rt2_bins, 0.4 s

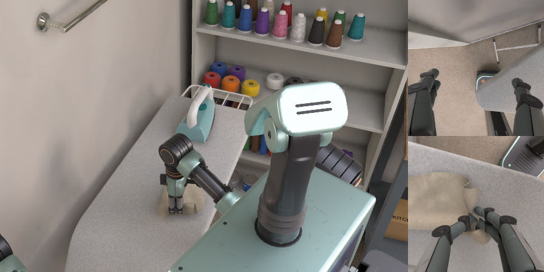R 496 -272 930, 2 -2 -100, -59 81 -3, 0, tips 0 -7 146, 12 5 147, -12 5 147. L 545 237 961, 0 0 -100, 0 -100 0, 126, tips 0 75 145, 12 -74 147, -12 -74 147. Camera -115 407 1962, 47 -61 -64, -78 -62 3

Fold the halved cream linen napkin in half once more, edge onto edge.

0 129 125 135 133 120 128 255 128 128 128 128 128 128 128 128 128 128 128 128 128 128 128 0 128 128 128 128 128 128 128 128 128
